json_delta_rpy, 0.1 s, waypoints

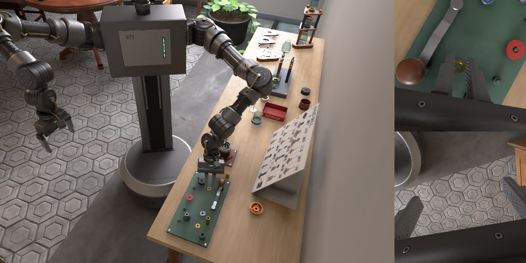R 459 -358 961, 0 0 -100, 83 -56 0, 110. L 618 221 762, 49 -10 -87, -20 -98 0, 16. Base. Camera 1272 42 1764, -70 12 -70, 14 99 3

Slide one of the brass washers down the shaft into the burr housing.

{"right": {"position": {"x": -1.2, "y": 0.5, "z": 0.6}, "rotation": {"roll": 0.0, "pitch": -0.1, "yaw": -0.8}}, "left": {"position": {"x": -16.3, "y": 8.4, "z": 56.8}, "rotation": {"roll": 0.0, "pitch": 0.0, "yaw": -11.0}, "grip": 0.12}}
